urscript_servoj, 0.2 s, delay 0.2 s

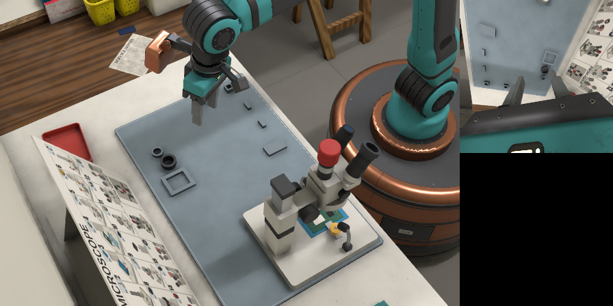R joints 0 10 85 0 78 61, 786 2 210, 12 0 -99, 87 48 10, 50. Camera 1164 743 1183, -30 -51 -80, -85 53 -2
servoj([-0.0014, 0.1713, 1.4872, 0.0025, 1.3622, 1.0713])
rq_move(140)

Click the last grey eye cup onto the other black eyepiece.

servoj([0.0542, 0.3221, 1.3691, 0.0020, 1.4234, 1.3018])
